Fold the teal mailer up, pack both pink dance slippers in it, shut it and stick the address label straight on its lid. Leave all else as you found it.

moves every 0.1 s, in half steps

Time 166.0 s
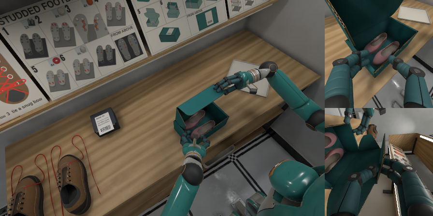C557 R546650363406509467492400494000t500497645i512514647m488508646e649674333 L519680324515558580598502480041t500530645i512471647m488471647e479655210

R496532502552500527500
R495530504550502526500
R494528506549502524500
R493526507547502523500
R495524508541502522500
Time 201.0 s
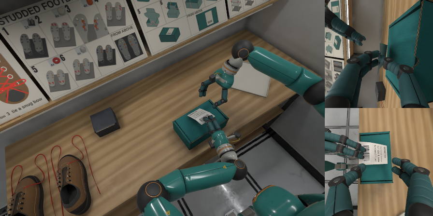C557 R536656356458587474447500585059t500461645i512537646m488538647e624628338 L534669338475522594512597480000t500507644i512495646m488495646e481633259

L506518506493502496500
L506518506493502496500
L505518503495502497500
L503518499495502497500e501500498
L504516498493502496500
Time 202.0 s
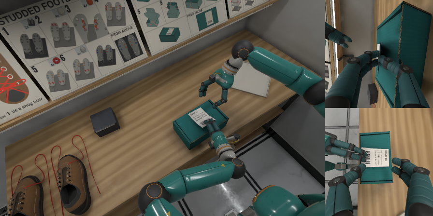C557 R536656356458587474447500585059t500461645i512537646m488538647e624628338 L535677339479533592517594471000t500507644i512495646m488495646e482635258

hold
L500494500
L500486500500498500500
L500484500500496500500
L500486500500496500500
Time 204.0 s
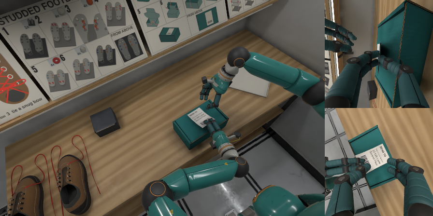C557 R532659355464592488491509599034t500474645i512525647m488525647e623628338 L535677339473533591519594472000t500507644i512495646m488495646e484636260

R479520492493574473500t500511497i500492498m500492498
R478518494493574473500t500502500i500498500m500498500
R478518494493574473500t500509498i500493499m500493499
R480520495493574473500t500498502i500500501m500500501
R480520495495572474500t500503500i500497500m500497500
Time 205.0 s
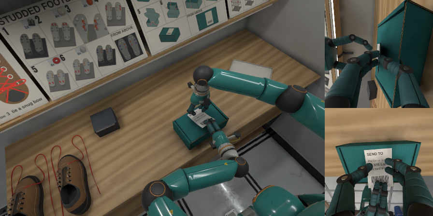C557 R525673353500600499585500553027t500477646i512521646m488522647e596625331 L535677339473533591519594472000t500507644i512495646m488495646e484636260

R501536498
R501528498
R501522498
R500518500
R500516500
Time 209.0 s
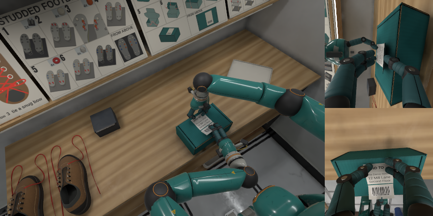C557 R525680352499600500585501553027t500477645i512521647m488522646e597629330 L540676330473532591518594472019t500520646i512483647m488483647e486639260

L506498494
Rt500499500i500505501m500501501
hold
R502520504
R502522504
R502524504m500501502
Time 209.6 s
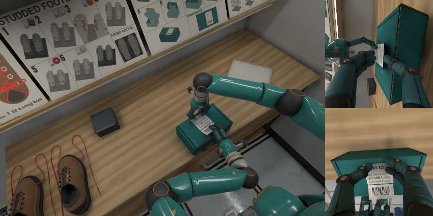C557 R525680352500600500585501553027t500477645i512521646m488522646e597629330 L540676330473532591518594472018t500518645i512483647m488483647e486639260

R502526504 Lt500496498
Rt500499501i500506501 L503498499495500497500
L503498499488500493500
L502496501486502489500e490484501
R502526504i500506502 L502496501482502487500t500497499
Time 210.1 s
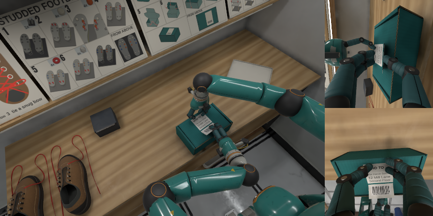C557 R525680352499600500585500553027t500477645i512522646m488522646e597629330 L541676330476541588524590464015t500516644i512483647m488483647e485638260

Rt500498501 L499496502478500487500t500500501
L498498503476500486500t500502502
L497498505476500486500
L498498503478500487500
L499498502480500486500t500501500e491482499
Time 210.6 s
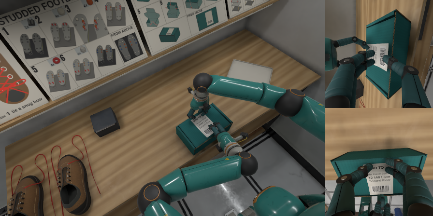C557 R525680352499600500585500553027t500477645i512522646m488522646e597629330 L541676329483562577535577446017t500517645i512483647m488483647e482634259

L499498502479500488500
Rm500502502 L499500502483500490500
Rt500497501 L500502500488500493500
L499500502493500496500
hold
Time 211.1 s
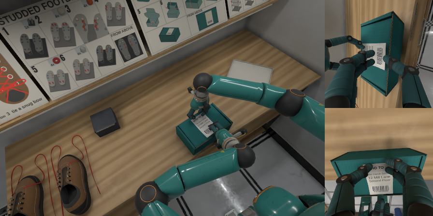C557 R525680352499600500585500553027t500477645i512522646m488522647e597629330 L541676328487571569540567438018t500518645i512483647m488483647e480631259

hold
Ri500506503 L498502503
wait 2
L498502503
Ri500507502 L497504505
Rm500503501
hold
Rm500504501
Ri500507502
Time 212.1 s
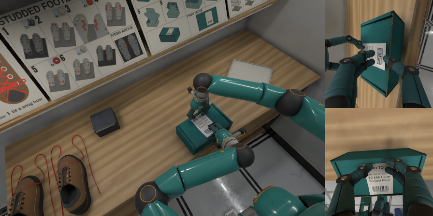C557 R525680352499600501585500553027t500477645i512522646m488522647e597629330 L541676329487571569540567438018t500518645i512483647m488483647e480632259

R503514502 L492498498t500509500i500491500m500491500
R503494502i500507502 L481492489t500513500i500487500m500487500
R509480489498500499500 L465482477
R520474463500498500500t500499500i500503501m500501500 L450470463
R530486446t500501499i500496499m500498499 L441468454e442468449
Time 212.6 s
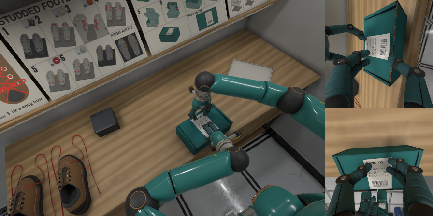C557 R527676348500600501584500554034t500475646i512528648m488525648e600629332 L534672324487571569540567438042t500530645i512471647m488471647e473629253

R533502440498498499500t500502499i500495498 L438470452e441464442
R524514456i500495498m500498499 L446474461
R511522481498498499500i500497499 L461482472
R502528497m500499500 L477492484
R500524500 L490496494
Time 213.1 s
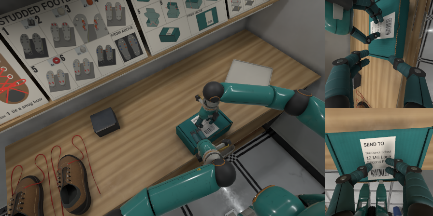C557 R532679339500600500584500555029t500476645i512522646m488523646e607634333 L521665314487571569540567438043t500531645i512470647m488470647e462622241

R500518500
hold
R501498498
R502482497e501486505
R505474491
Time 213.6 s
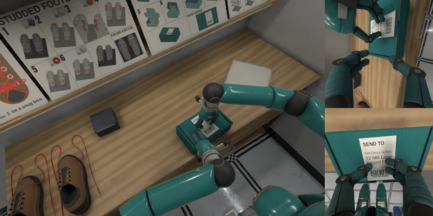C557 R532680339500600500584500555029t500476645i512522646m488522647e607634333 L521665314487571569540567438043t500531645i512470647m488470647e461622241

R512480479
R519492472
R519502472
R512512479
R505520491
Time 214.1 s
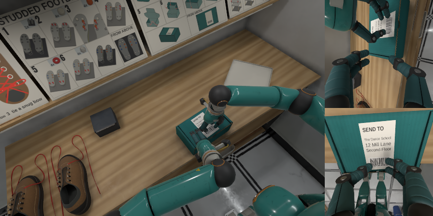C557 R536677333500600500584500555029t500476645i512522646m488522647e611635334 L521665314487571569540567438043t500531645i512470647m488470647e461622241

R501524498
R500524500
R500516500 L500502500
R500508500
R500494500
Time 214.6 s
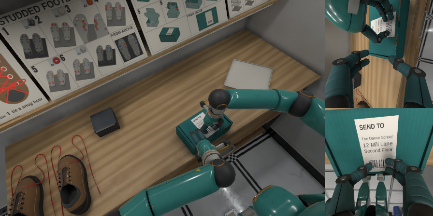C557 R537681333500600500584500555028t500476645i512522646m488522647e611637333 L521665314487571569540567438043t500531645i512470647m488470647e461622241

R500476500
R500470500
R500484500
hold
hold
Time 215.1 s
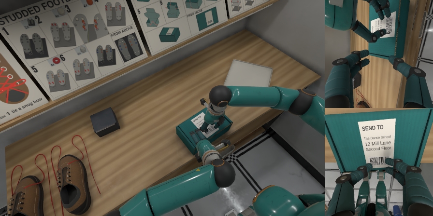C557 R537676333500600500584500555029t500476645i512522646m488522647e611635334 L521665314487571569540567438043t500531645i512470647m488470647e461622241

hold
hold
L501500498
hold
L501500498
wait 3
R500488504t500491500i500509500m500509500e502478508
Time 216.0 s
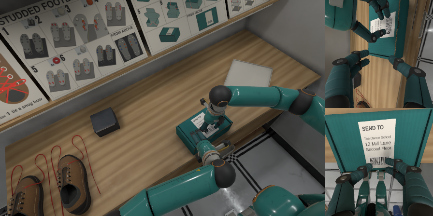C557 R536676333500600500584500555029t500476645i512522646m488522647e611635334 L521665314487571569540567438043t500531645i512470647m488470647e461622241

R497474512t500489500i500511500m500511500e502460513
R498458522e497456510
R496446530e497448510
R496436535e494438510
R496432535e493434508
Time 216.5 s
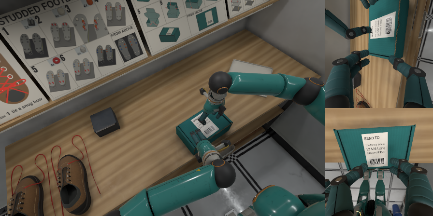C557 R536664339500600500584500555050t500466645i512533646m488533647e610621337 L521665314487571569540567438043t500531645i512470647m488470647e461622241

R496432535e494434503
R495438532e491446499
R496454526e494458499
R499470518e497464501
R499484509e500478500
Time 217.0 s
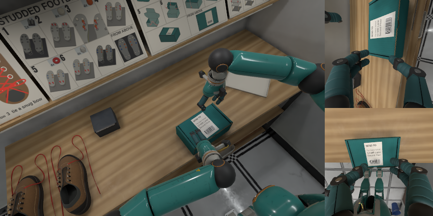C557 R535650347500600500584500555050t500466645i512533646m488533647e608607337 L521665314487571569540567438043t500531645i512470647m488470647e461622241

Re500492500
hold
hold
hold
hold
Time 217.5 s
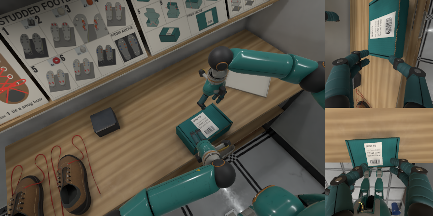C557 R535649347500600500584500555050t500466645i512533646m488533647e608606337 L521665314487571569540567438043t500531645i512470647m488470647e461622241

hold
hold
hold
hold
hold
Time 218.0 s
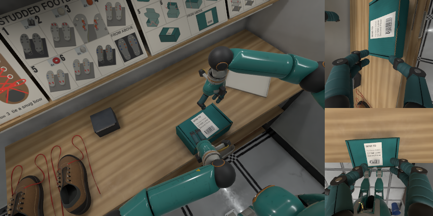C557 R535649347500600500584500555050t500466645i512533646m488533647e608606337 L521665314487571569540567438043t500531645i512470647m488470647e461622241

done
